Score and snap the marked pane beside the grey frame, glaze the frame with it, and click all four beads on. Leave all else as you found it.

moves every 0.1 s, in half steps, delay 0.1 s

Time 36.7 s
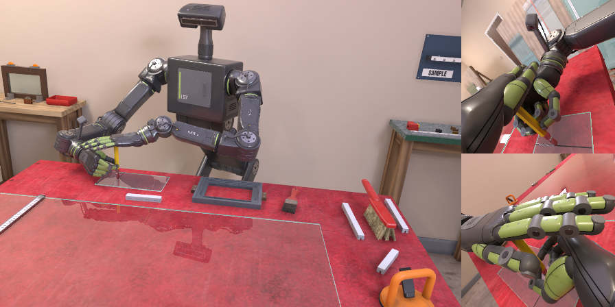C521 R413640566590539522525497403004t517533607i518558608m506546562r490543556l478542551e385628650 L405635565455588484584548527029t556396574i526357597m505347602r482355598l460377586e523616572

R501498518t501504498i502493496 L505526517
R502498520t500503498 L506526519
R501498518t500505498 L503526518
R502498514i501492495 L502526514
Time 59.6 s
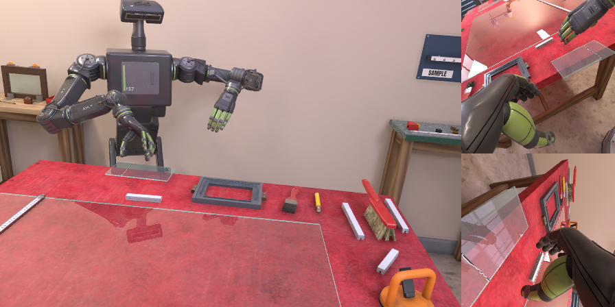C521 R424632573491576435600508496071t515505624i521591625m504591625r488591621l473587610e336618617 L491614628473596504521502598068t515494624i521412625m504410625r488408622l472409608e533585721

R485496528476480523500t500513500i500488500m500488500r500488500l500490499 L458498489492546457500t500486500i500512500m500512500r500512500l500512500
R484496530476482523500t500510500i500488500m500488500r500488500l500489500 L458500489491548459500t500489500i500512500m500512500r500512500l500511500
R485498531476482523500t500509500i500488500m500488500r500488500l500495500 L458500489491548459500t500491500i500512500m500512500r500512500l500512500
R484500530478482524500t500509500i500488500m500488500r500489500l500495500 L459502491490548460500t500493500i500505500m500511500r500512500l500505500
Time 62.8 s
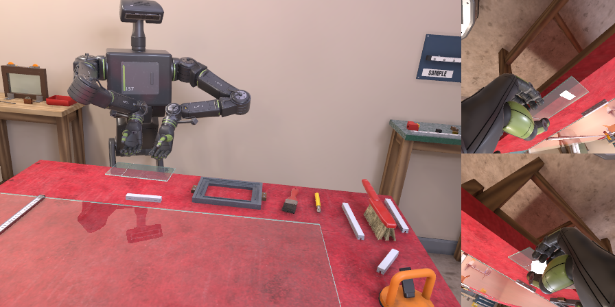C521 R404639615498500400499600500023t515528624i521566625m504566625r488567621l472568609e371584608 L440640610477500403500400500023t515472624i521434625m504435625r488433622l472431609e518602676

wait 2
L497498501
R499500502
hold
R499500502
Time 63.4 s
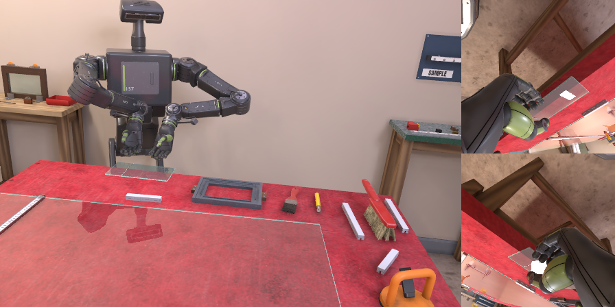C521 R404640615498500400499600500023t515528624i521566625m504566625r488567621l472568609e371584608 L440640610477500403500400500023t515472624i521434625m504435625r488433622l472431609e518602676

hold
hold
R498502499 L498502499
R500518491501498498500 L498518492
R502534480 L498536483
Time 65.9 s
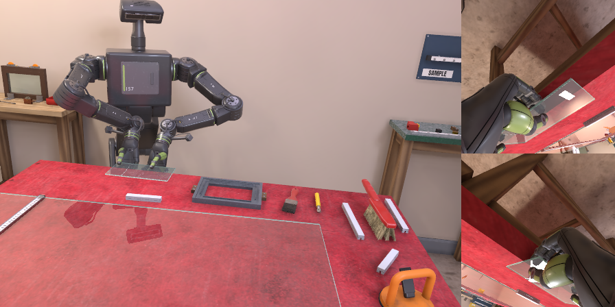C521 R404652596499500400500600500004t515537624i521557625m504556625r487556622l472557609e359590606 L437652592477500403500400500004t515464625i521444626m504445625r488445622l472444610e510607668

Rt500504500i500495500m500495500r500495500l501496500 Lt500499500i500505500m500505500
Rt500505500i500495500m500500499r500500499 Lt501487495i500506497m500502498r500504500l500503500
Rt502521491i499490496m500494497r501496498l500497500 Lt504466482i499517491m501507495r500505497
Rt506541475i498480489m501488493r501494497l500497500 Lt508450465i498525484m501512492r501508496
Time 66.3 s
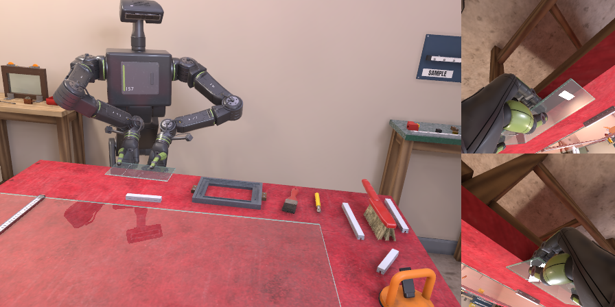C521 R404652596499500400500600500000t515540625i521553626m504554625r487554622l472554609e359590606 L437652592477500403500400500000t515461624i520448625m504448624r487448622l472448610e510607668

Rt510551458i498471481m501483490r501492497l501496499 Lt509450461i499527483m501514492r502510495l501503499
Rt509550460l502495498 Lt510450462i501528483m501514492r502509496l502504498
Rt509550460i497471482m500483490
Rr501492496
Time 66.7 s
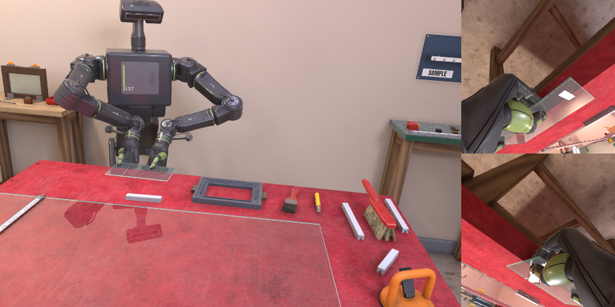C521 R404652596499500400499600500000t515542623i521553625m505553625r487553621l472553609e359590606 L437652592477500403499400501000t516460623i520449624m502448624r488449622l473449609e510607668

Rm500483491 Ll501503499
R499494502 L499498502
R499482502 L499484502
R499468502 L499470502
R499460502 L499462502
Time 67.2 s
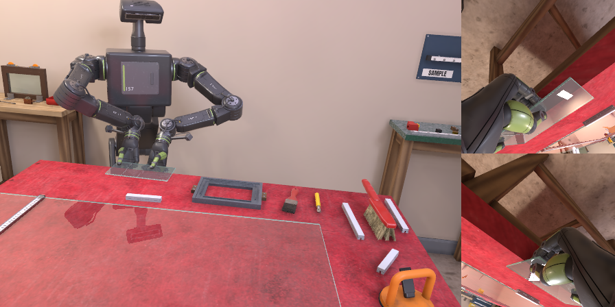C521 R404650596499500400499600500000t515542624i521552625m504553625r487553621l472552609e359588606 L437650592477500403499400500000t516460623i520449624m502449624r488449622l473450609e510605667

R500462500500500496500 L500460500501500503500
R498476499499500490500 L499474502501500510500
R499490502498500483500 L500490500500500516500r501508496l500501500
R499498502499500481500 L499498502501500519500
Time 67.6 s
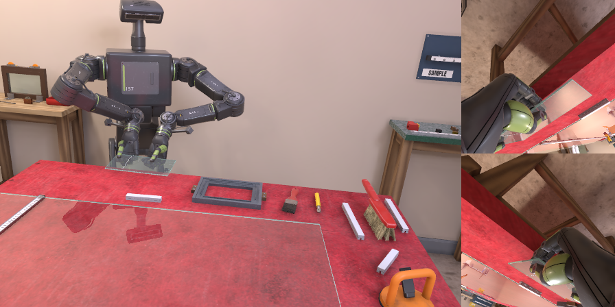C521 R404644596499500400502600500000t515541624i521552625m504553625r487553621l472552609e357585605 L437644592477500403501400499000t516460623i520449624m502449624r488449622l473450609e512602667

R499498502499500481500 L499498502501500519500t509450461i498526484
R499498502498500478500i498473484r502492497l503496498 L499496502500498521500
R499498502498502478500 L499496502502498522500
R499498502498502478500i498475485m501484491 L497498501501500523500i498523486r502510495l500503499
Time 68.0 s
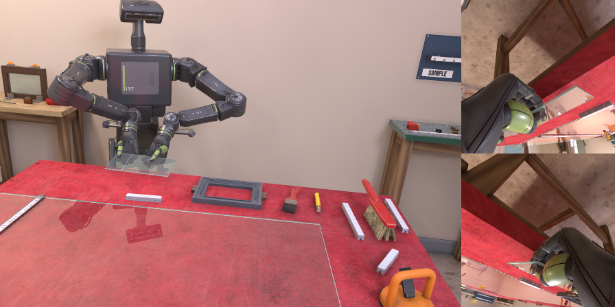C521 R404644596500499400515599499000t514539624i521550624m504553625r487555622l473555610e353586605 L437644592478498403515401498000t514462624i521451624m502448624r487447622l472448610e514604671

R499498502498500478500 L500498500501498523500
R501498503496500477500t512553459i498478486l502493498 L499498502501498523500
R500498504497502476500i498479488r501490495 L497496501501498523500i498520488r501511494l500507498
R498498504497502476500i498481488l501492497 L497498501503498524500
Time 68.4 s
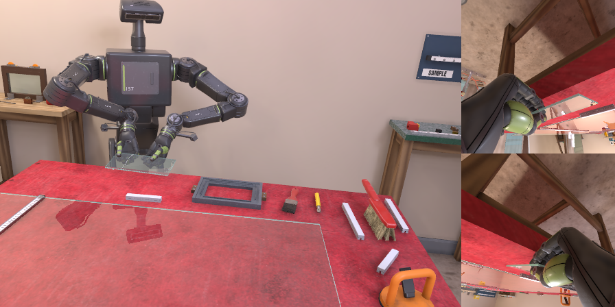C521 R404644596499497400527596497000t512537624i521547623m503553625r488556622l473558610e350587605 L437644592477497403527404497000t513463624i521453623m502448624r488446623l472444611e516605674

R499498502497500476500i498483489l501490497 L497496501503498524500t512446460i498517490
R499498502497500476500t514555458i498484490m502485491r501490495l500489497 L497496501503498524500i499515491l499509497
R501498503499502477500t515556458i498486492l500489497 L497496501503498524500i499513492r502512494
R501498503498502483500i499488494m502485492l499488496 Li499512493m503513493
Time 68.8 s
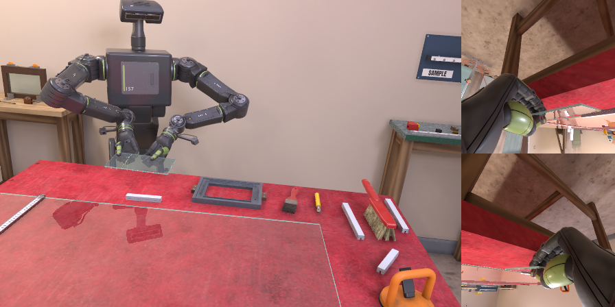C521 R404644596499496400537593496000t511536624i521544621m503553625r488558622l474561611e347588605 L437644592478496403537407496000t511465624i520456622m502448624r487444622l473442612e516606676

R501498503498500487500t517557458i499490495r501490496l498487496 Lt515444460i499511494l498512496
Ri499490494 Lt515444459i500510494l497513496
Rt517557457l497487497 Lt516444459i499510494m499508495
L499498502500498512500m498507496
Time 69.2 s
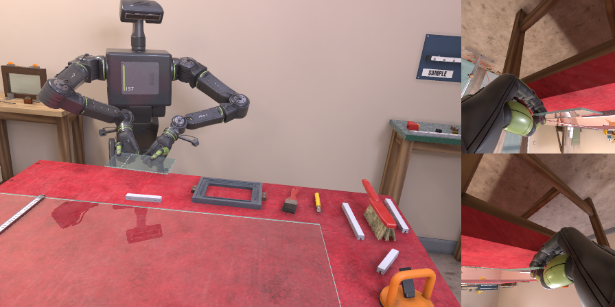C521 R404644596499496400540591496000t510535624i520544622m504552625r488558622l474562611e346589605 L437644592478495403540409495000t511465624i520456621m506450623r488444622l473440611e517606677

R499498502497502485500i499491495l496487497 L497498501502498517500m499508496l497512496
R499498502498502478500t518557457 L497496501502498522500i499509495m501510495
R499498502497500476500i499492496m501486492l495486497 L497496501503498524500t517444458i499507496l496513496
R501496503497500476500t519558456i498495497l494486496 L499498502503498524500i499506497m500509495l496515496
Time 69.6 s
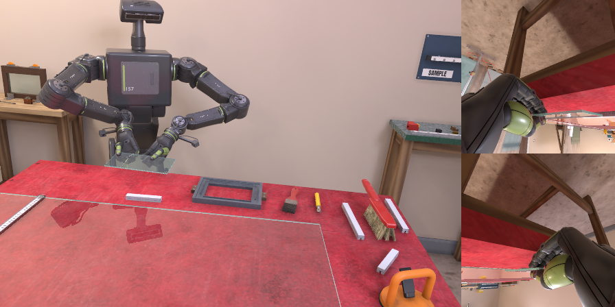C521 R404644596498496400545589496000t510534624i521542621m504552625r488558622l475563611e345590606 L437644592478495403545411495000t510466624i520457621m506450624r488443623l473438611e517607678

R501496503497502480500m500488493r501489495l493485496 Lt518443458m498507496l495515496
Rl492484496 L500496500500498516500i500504498m498506497
Rt521560455i501496498m497491494l491485496 Lt520442457m500507496r501513493l494515496
Li501503498
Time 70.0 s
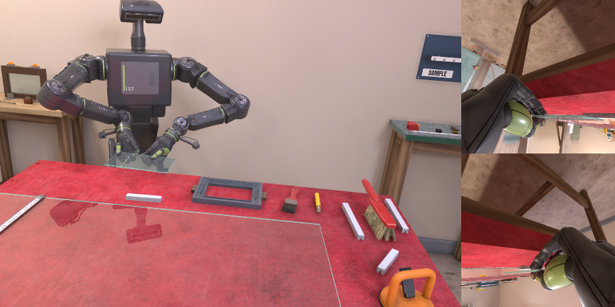C521 R404644596498495400548587495000t509533624i519542620m508548624r488558622l475564611e344590606 L437644592478494403549413494000t509467624i519458621m503450624r487443623l473438612e517608679

Ri501497499l490485497 Li500502499
R499498502499500481500t522560454i501498499m499491495r500490495l490485497e492504502 L497498501502496517500l493515496
R499498502497500476500l489485497 L497498501504496523500t521442456
R499498502497502476500 L497496501502498526500r502513494l492515496
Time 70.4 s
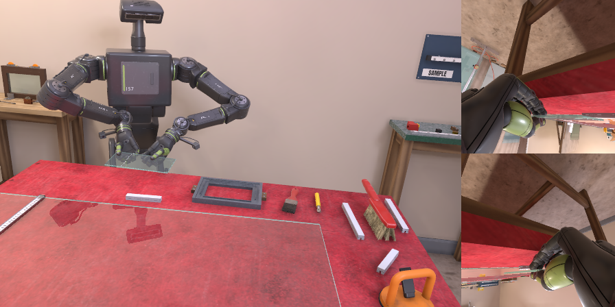C521 R404644596498495400549587495000t509533624i520542621m506549624r488559622l475564612e344590606 L437644592478494403550413494000t509467624i520458621m505450624r487442622l474437612e517608679

R499496502497502476500i500499500l487484496 L500496500502498526500m500506497l491516496
Rm497491495 Ll490516496
R499498502499502481500 Lr501513493
Ri498484488m498495497r501490496l486485497 Ll489516496
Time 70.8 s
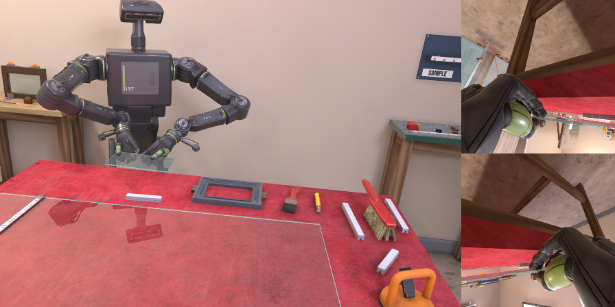C521 R404644596498495400554584494000t508532624i520541621m505549624r488560622l475566612e343590606 L437644592478494403555417493000t508468624i519459620m505450624r488442622l475436612e518609681

Rm500495497r501491496l486485497
Ri499489492 L499498502502498517500
R499498502496502477500i499492494l485485497 L499498502503498524500r501513494
R499498502496502470500t524562454e473528508 L499496502503498529500
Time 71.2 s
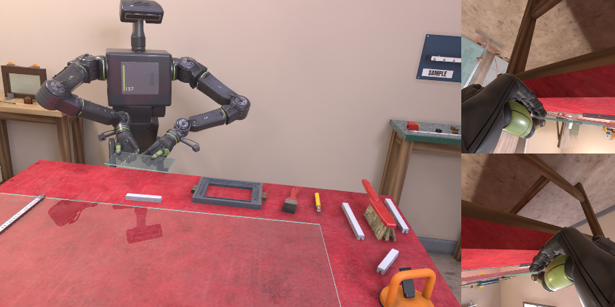C521 R404644596498495400556583495000t507531624i520537618m504550624r488559622l476566612e343591606 L437644592479493403556418493000t508468624i519459620m505450624r487441622l475435612e518610682

L500496500503498524500l488516496
R497496501i500495497 Li499515489m500502499r501511495l486515497
R497496501498502483500l483484497
Li499510492
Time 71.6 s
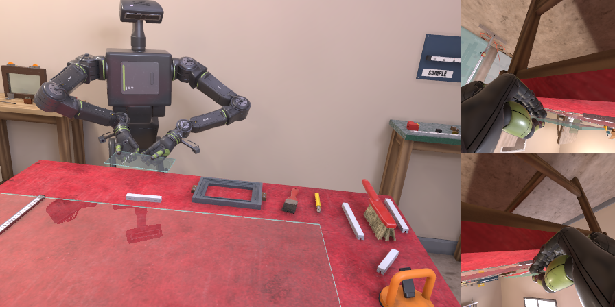C521 R404644596498494400560580494000t505531624i520536617m504550624r488560622l476567612e341593607 L437644592479493403560421493000t507468624i520463618m504451624r487441622l475434612e518610682

L500498500502496517500t524440456i499508494
R499496502496502477500m501495498e480522507 L500498500504496523500r501512494
R499496502496502473500i500496497 L500498500504496527500i499507495
R497496501497502476500 Ll485516497
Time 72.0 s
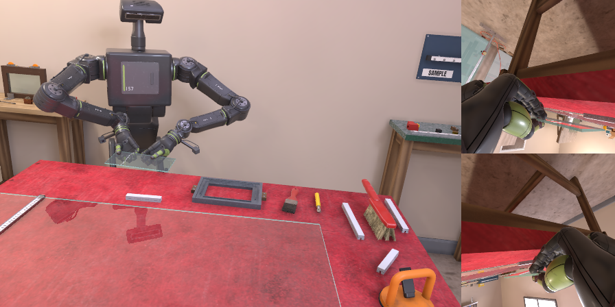C521 R405644596498494400561579494000t505531624i520535617m504550624r488560622l477567612e340594607 L437644592479493403562422492000t506469624i520464617m504451624r488440622l476434612e518610683

Ri500497498l482485497 Li500505497r501511495
Ri500498499 Ll484516497
hold
Rl482484497 L500498500502498517500
R499498502497502489500 L500498500501498510500l483516497
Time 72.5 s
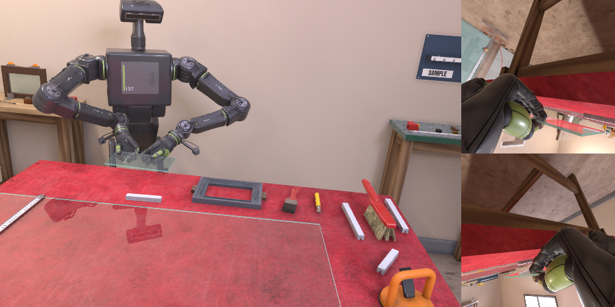C521 R405644596498494400563577494000t505532623i520535617m504549625r488561622l477568612e339594607 L437644592479492402564424492000t506469623i520464617m504451624r489440622l477433612e518611683

R497500501497502496500i500498499 L500500500502496501500
R497500501499502506500m500495497 L500500500500496491500r500511495
R499500502499502515500i500497498 L500502500498498483500
R499502502498502520500t525560456i500495497 L500502500498498478500i499508495
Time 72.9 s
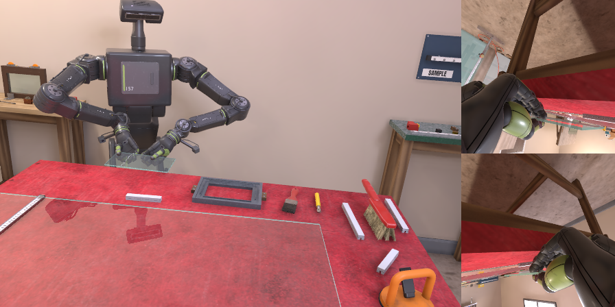C521 R404645596498495400554584494000t506533623i520537618m504550625r488560621l475566612e342593607 L437645592479494402555416494000t508468623i520462618m504450624r488442621l474436612e517609680

R499502502499502522500i500494496l486486497 L499502502497498476500t523441457i499510494
R499502502500500525500i500492495r500493497 L497502501496500473500i499512492r500507497l488512497
R499504502501500528500i499489493l489489497 L497502501497500471500i499514490m500503499l490511497
R500502500500500530500i499487492m501493497l491490497 L496500500497500469500i498518488l491509497
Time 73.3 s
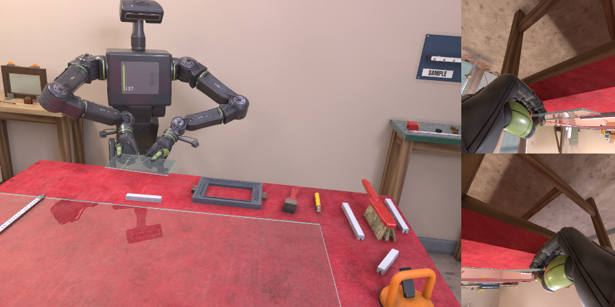C521 R404646596498496400534594495000t509535623i520542620m504551625r487556620l471560611e347592606 L438646592479496402535406497000t511465623i520457621m504450624r487445620l470442611e515607675

R502504501502500530500i499484490r501496499 L495502502497500469500t520444458i498520486m500504498r501505498l492508498
R502506501501500528500i498481487m501492496l493493498 L495504502496502470500t519445458i498523485m500505498l494507498
R501508503500498525500i498477485l495494499 L496508503496502473500i498525483r501503499l496506499
R499512502500498516500 L496510503499502481500i498527481l498506499
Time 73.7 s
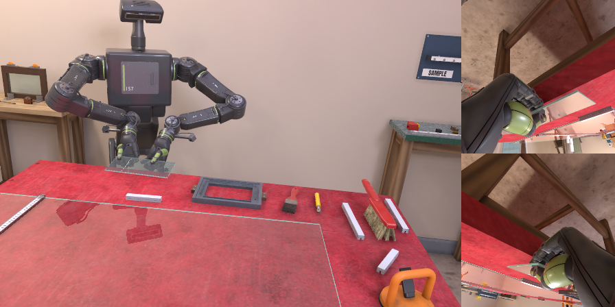C521 R404648596498497400513599497000t512538623i521548623m505552625r488554620l468555609e353592606 L438648592479498402513401500000t514462623i521452623m504449625r488447619l468446609e512606670

R499516502t518554457i498474483m500490495l498494499 L496514503t516448459i498529479l499505499
R499516502 L496514503i498531478m501506497
R499512502i498473482m500491495l500494499 L496510503
R499506502500500500500 L497504501r500501500l501504499
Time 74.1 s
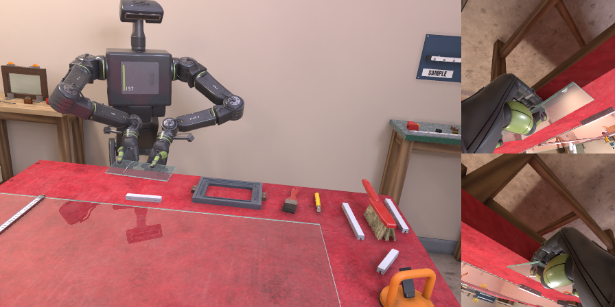C521 R404651596499497400508600497000t513538623i521548623m504551625r488554620l468553610e354594606 L438651592478499402507400500000t515461623i521451623m504448625r488447619l468448609e511607670

Rl501494498
Li498532477l502504499
Ri498472481r499499500l502495498
Lr500501500l503504499
Rm500492496l503494498 L499500502
R501500503 L499502502t516448460i498532476m500506497l505504498
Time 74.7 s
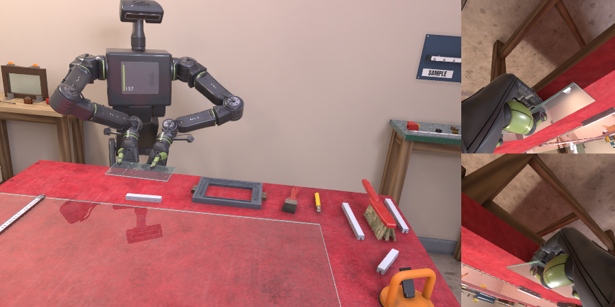C521 R404652596499497400507600497000t513538623i521548623m504551625r487553620l469552609e354594607 L437651592478498402506400500000t515462623i521451623m505449625r488447619l469448610e511608670

Ri498471480r500500501l504494498 L499504502
R499502502t515546471i498477486m501495497l502497499 L499504502501500498500t513456472i498526483m500505497l503503499
Rt506517494i499492496m501498499r500500499l501499500 Lt505483494i499509495m500501499r500500501l500501500
R500498500t500499500i500501500m500501500r500501499l500501500 Lt500501500i500499500m500499500r500499500l499499500
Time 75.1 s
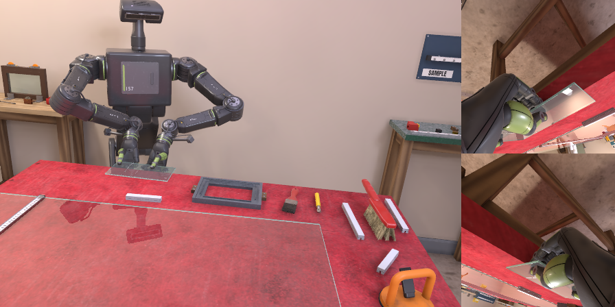C521 R404653596499497400507600497000t513538624i521549623m503551625r487554621l469552610e355595607 L437652592478499402505400500000t515462624i521451623m504449625r488447620l470448610e511608670

Rt500497500i500503500m500503500r500503499l500501499 Lt500502499i500496500m500496500r500496500l500497500
Rt500496500i501504500m500505500r500505500l500504499 Lt500504499i501495500m500494500r500494500l500495500
Rt501493500i500511501m500512500r500507501l501515499 Lt500506500i501489502m500490501r500493501l501488500
Rt502495500i500513501m500509500r500506502l503514499 Lr500494501l502489500
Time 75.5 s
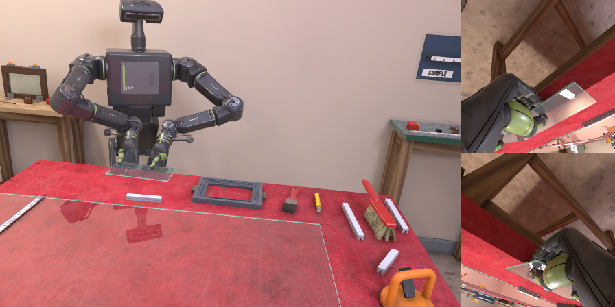C521 R404653596499497400507600497005t513534624i521553623m503555625r487557620l469556609e354595607 L437652592478499402506400500006t515466623i521447623m504444625r488443620l469444610e511608670

Rt502498500i500509501m501505500l502509500 Lt500502501r500496501
Ri500503501r501502501l502501500 Ll502497500
Rl501498500 Li500499500r500499501
Lt500499500
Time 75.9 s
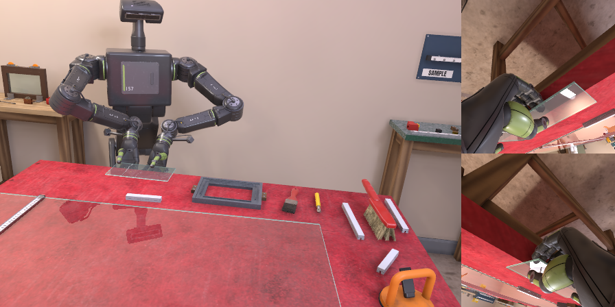C521 R404653596499497400508600497017t515531624i521563625m504563625r488562622l472567609e354594607 L437652592478499402506400500017t515470624i521438625m504438626r488438621l472435610e511608670

Lr500499500
R498498504 L498498504
R498498512 L500498512
R499498522 L504498523
R500500534 L507498533i500499500
R499500543 L507498542
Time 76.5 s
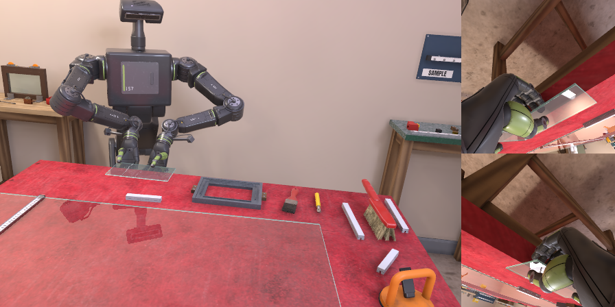C521 R404653599499497400508600497017t515531624i521563625m504563625r488563622l473566609e356596607 L438652595478499402506400500016t515469624i521438625m504438626r488437621l472434610e512608672

R497500546 L507498545
R498500545 L507498542
R498500538 L506498535
R499498527e518508505 L504498527
